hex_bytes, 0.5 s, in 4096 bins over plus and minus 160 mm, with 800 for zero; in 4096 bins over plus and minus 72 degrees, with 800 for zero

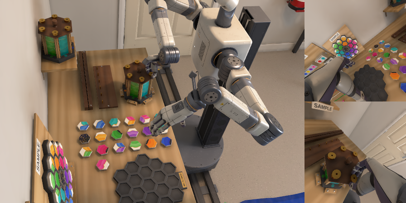R 108 1035 1119, 0 100 0, -41 0 91, 22, tips 15 28 124, 24 65 125, 6 65 125, -10 43 56, -22 42 51. L 154 890 688, 0 100 0, 98 0 21, 96, tips 15 12 123, 21 -106 124, 4 -106 125, -13 -107 122, -28 -104 102. Base. Camera 1197, 8 74 67, 99 -11 0

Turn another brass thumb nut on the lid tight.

8048017F18017FE7E4A507F17D58017FA84180080782B8008057EB8488057DE842800800800800800800000800800800800800800800800800800800800800800800800800800
